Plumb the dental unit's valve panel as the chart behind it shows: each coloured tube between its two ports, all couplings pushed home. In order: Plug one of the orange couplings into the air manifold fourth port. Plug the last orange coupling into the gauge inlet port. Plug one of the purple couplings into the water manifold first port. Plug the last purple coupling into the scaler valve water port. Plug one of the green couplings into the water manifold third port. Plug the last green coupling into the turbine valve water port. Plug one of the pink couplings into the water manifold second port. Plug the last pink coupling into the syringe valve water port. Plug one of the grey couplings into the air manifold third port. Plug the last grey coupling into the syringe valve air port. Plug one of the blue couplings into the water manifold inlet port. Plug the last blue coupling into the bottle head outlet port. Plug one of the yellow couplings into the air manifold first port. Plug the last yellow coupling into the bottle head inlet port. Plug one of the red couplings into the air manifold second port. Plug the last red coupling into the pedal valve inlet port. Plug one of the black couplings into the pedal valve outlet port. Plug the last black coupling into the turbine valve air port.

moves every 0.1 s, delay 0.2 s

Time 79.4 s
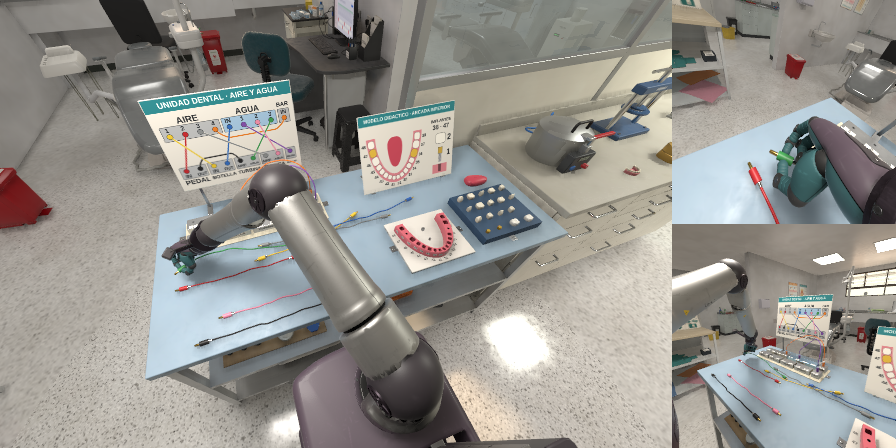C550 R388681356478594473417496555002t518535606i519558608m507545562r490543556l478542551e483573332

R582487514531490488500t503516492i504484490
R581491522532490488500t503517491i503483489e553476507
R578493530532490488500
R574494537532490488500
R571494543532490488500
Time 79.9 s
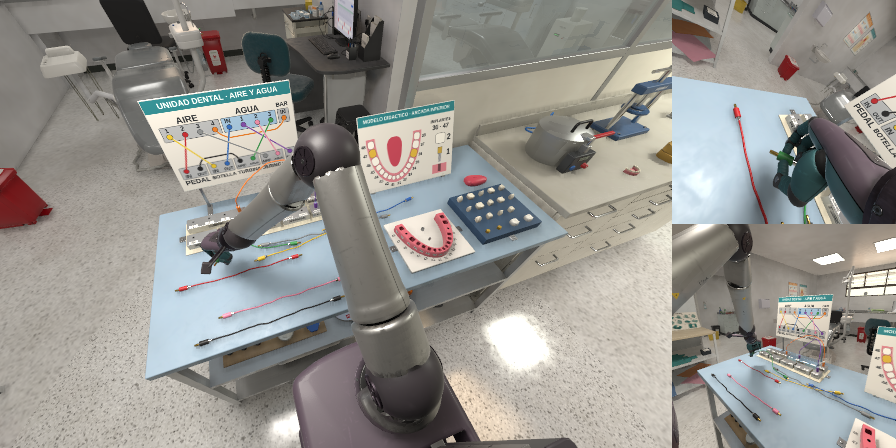C550 R421675364494599514409489540001t518535605i518557608m507545563r490543556l478542551e505559334

R567495547532490488500
R564495552532490488500t503514494i503486492m500500499e536503510
R560496556532491488500t502509497i502490495e534508513
R557497560532491488500t502507497i501492495
R550499564532491489500i502492495
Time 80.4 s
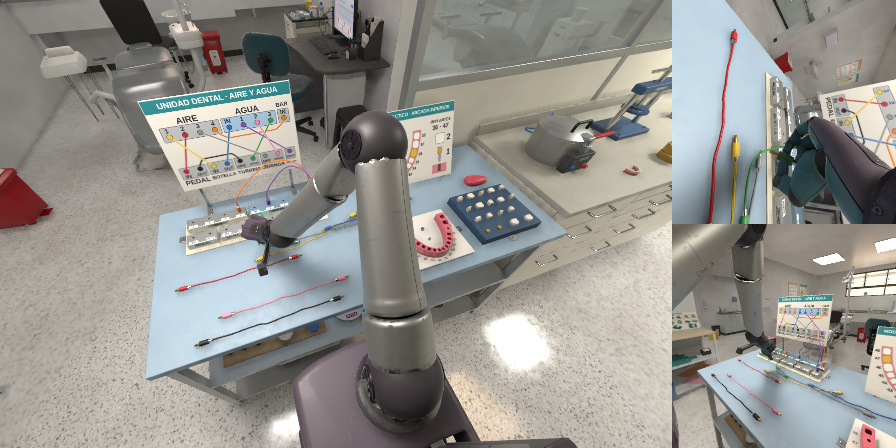C550 R448673386505582557403491522002t518535606i518557608m507545562r490543556l478542551e521558337

R542501569532490489500
R531504572530491489500m500500501
R518507575526492490500t502510496i502490494e507540526
R508510572520494493500t502512495i502488493
R501512566512497496500t502514493i501486491
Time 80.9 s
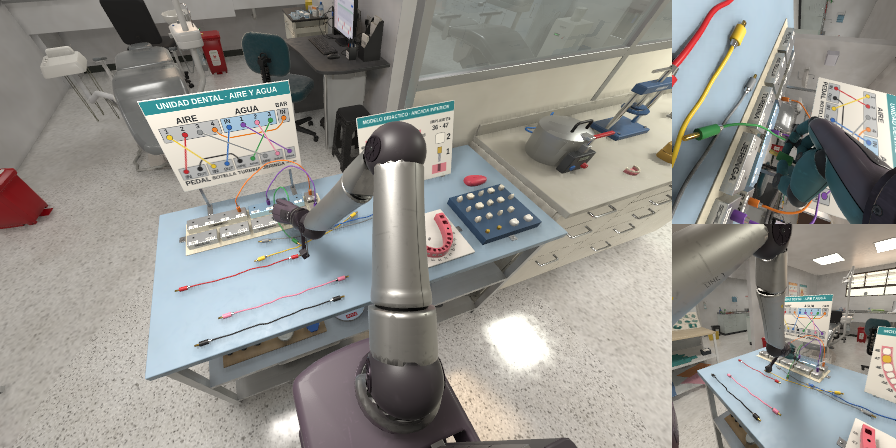C550 R464672416506550586400500507002t518534606i520557608m507545563r490543556l478542551e528569345

R499513557t503515492i500484489
R499513548t504516491i498483488
R500512538t505517491
R500510529
R500507519
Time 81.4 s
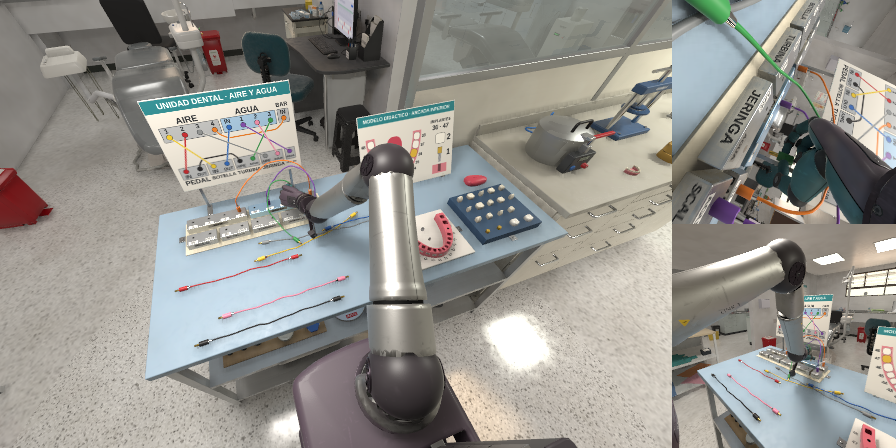C550 R464678439506540591400504505001t518535605i519557608m507545563r490543556l478542551e528584353

R500504510t503513494i502486491m500500499
Rt500510496i501490495
R501500500t500508497i501491496
hold
hold
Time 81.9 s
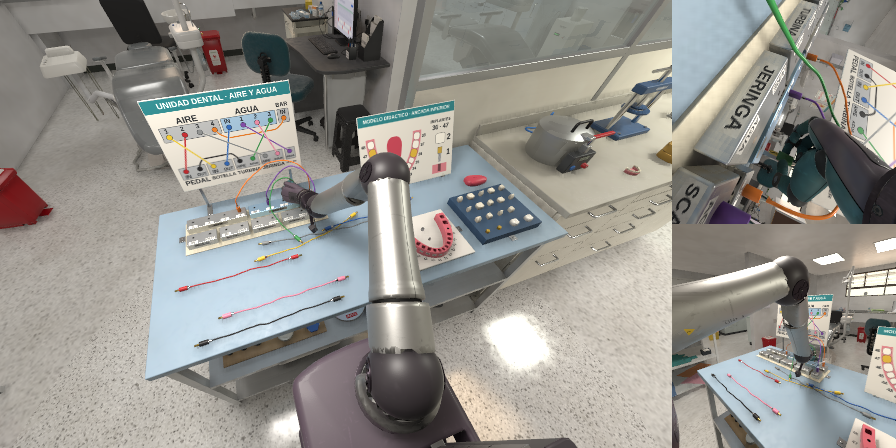C550 R464680445506540591400503505002t518535606i519557608m507545562r490543556l478542551e528588354

hold
hold
R500499499
Re503503501
hold
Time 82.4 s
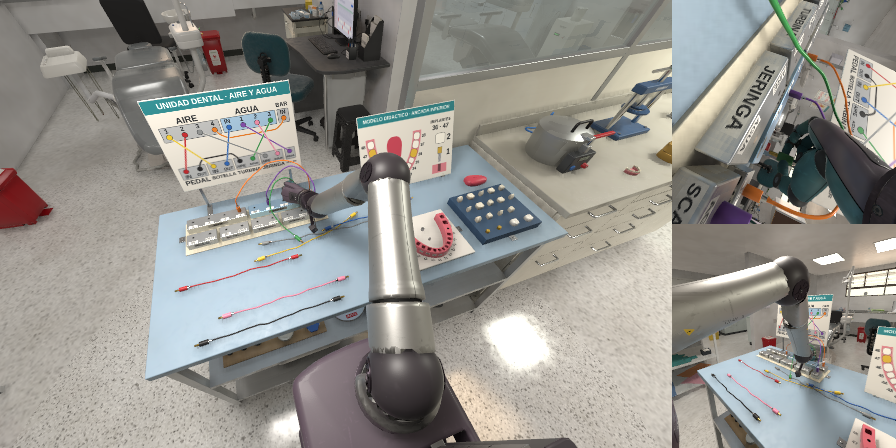C550 R464680445506540591400503505002t518534606i519557609m507545562r490543556l478542551e528588354

R500499499
hold
hold
R500500498501499501500
R501502497501499502500
R501506497
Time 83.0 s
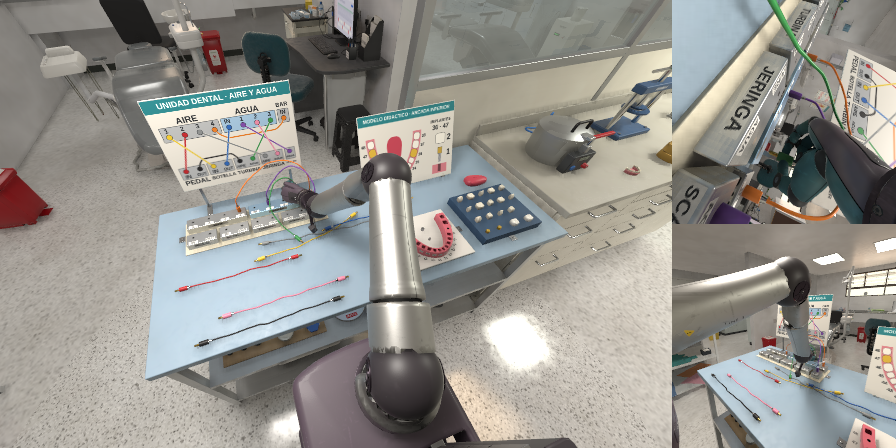C550 R464680444505540591400503505002t518534606i519557609m507545562r490543556l478542551e529589355

R501508498
R500508499
R500506499
hold
hold
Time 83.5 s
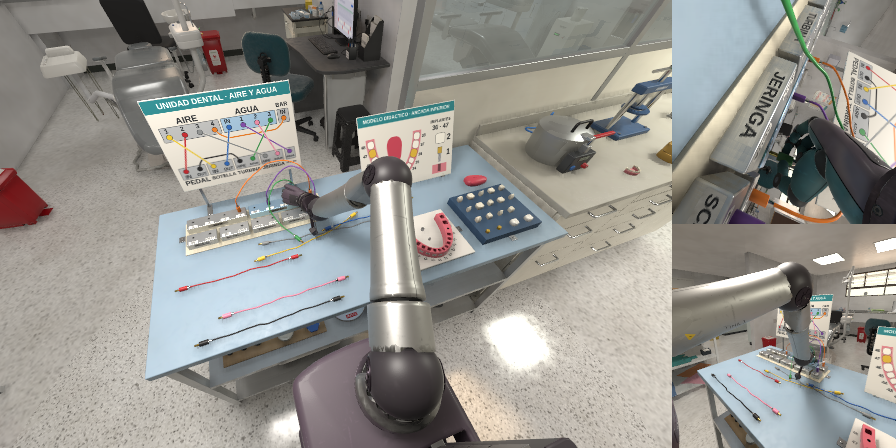C550 R464683444504540592400502504002t517535606i519557609m507545562r490543556l478542551e530592355

hold
hold
hold
R502504499t502513494i502487492m500500501
R504508499t502514493i502486491
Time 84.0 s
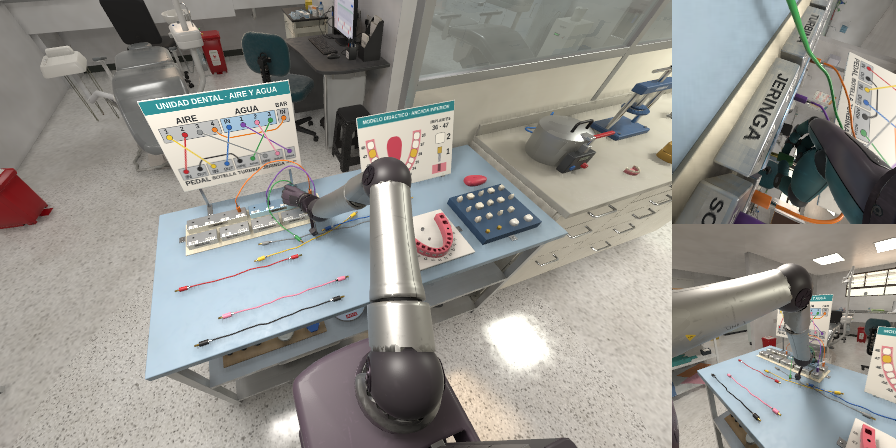C550 R464683444504540592400502504002t517535606i519557609m507545562r490543556l478542551e530592356

R505511499t502515492i502484490
R506514500t504518490i502482488
R506516500t505520488i503479485
R506515500t505522486i504477483
R506515499t507524484i506475482
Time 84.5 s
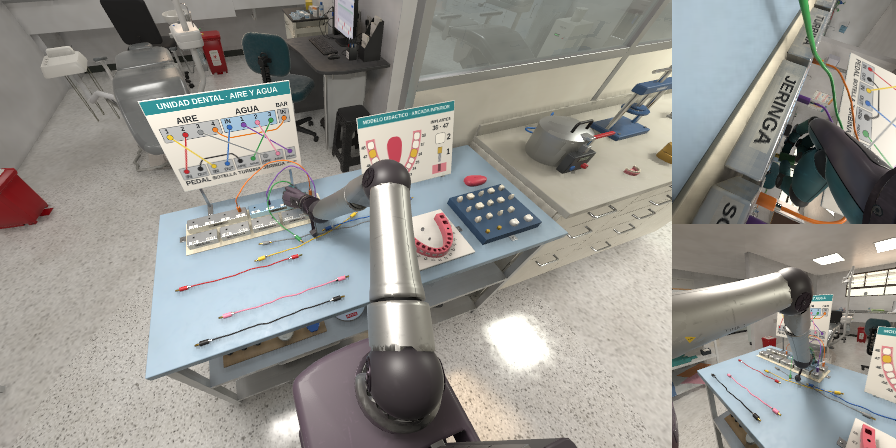C550 R464685445504539592400501504000t515536605i519557608m507545563r490543556l478542551e530594357

Rt507526482i506474479
R506512497
R505512496
R503507497
R502503498
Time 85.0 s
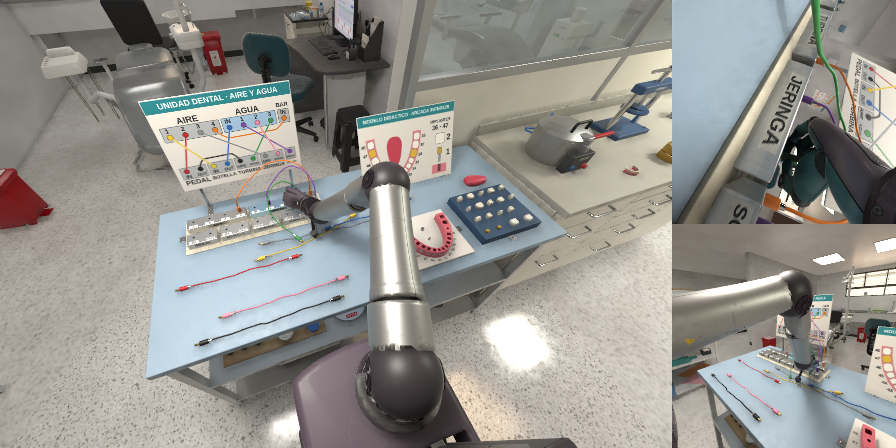C550 R464686445504539592400500504000t512538604i518559608m507545563r490543556l478542551e530595357

R501502498
hold
hold
hold
R501499499500500500500
hold
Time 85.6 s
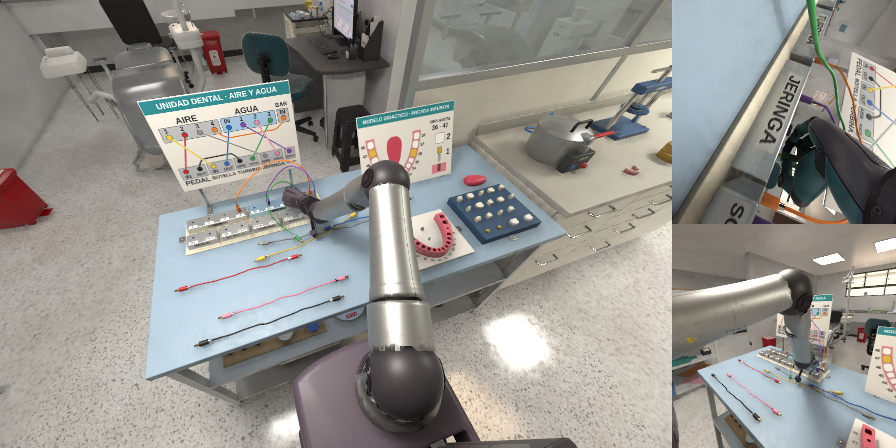C550 R464686444504540592400501504000t513538604i519558608m507545563r490543556l478542551e530594356

hold
hold
R501499499500500500500
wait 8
Rt508524484i506474481r500500501
Rt506515492i503483489m500499504r500500503l501498502
Rt504500499i500498497m500499506r500496505l501498506
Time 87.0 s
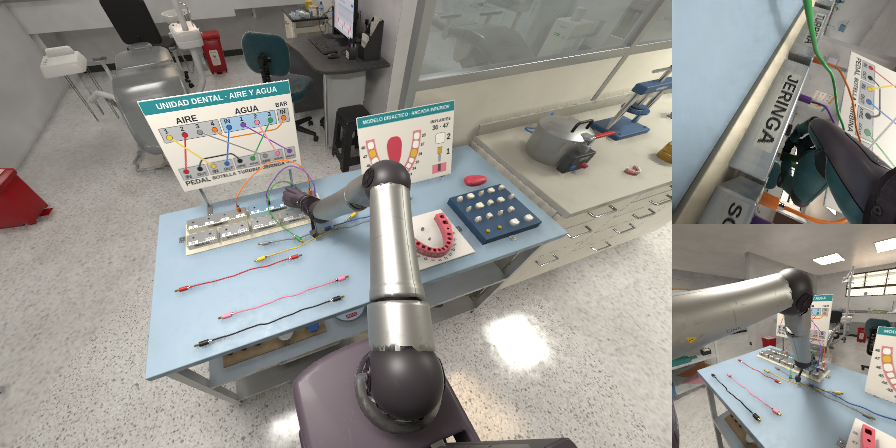C550 R464685444504540591400500504000t514537605i519558608m507545563r490543556l478542551e530594356

Rt503492503i499506500m500498508r500497508
Rt504492503i499507500m500500506l500499503
Rt502492503i499506500m500500502r500500504l500500502
Rt501498500i500502500m500500502r500500502l500500502
Rt500501499m500500503r500500502l500500502
